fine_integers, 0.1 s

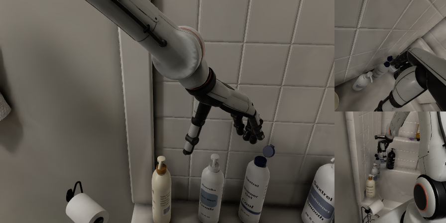R 700 -220 386, -2 1 -100, 97 -24 -2, 136, tips 21 -16 175, 30 148 177, 6 149 178, -18 150 173, -40 147 146. Camera 200 -602 857, 56 64 -53, 75 -66 0
69991,-22025,38594,-24593,-19237,94,13630,2130,-1558,17525,2992,14850,17696,566,14918,17793,-1776,14975,17268,-3987,14705,14584

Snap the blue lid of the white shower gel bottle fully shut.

74298,-24886,36779,-24790,-19220,-82,13630,2119,-1548,17527,2995,14843,17699,560,14914,17796,-1782,14967,17270,-3990,14700,14588
